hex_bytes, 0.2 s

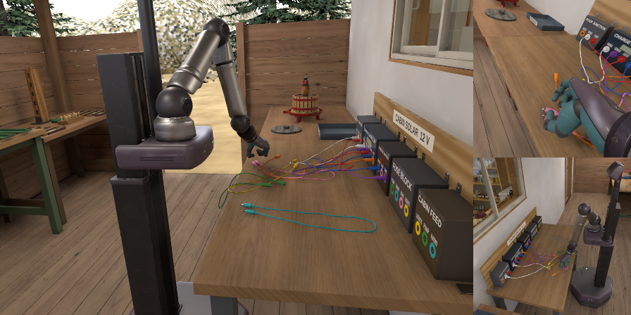R 67 478 1427, -15 94 30, 90 0 43, 11, tips 17 28 106, 18 65 108, 6 43 74, -10 40 66, -21 39 59. Base. Camera 1309, -2 32 95, 100 5 0

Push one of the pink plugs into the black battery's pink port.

85081B90A83E7F078EE37800800800800800800800800800800800800800800800800800800
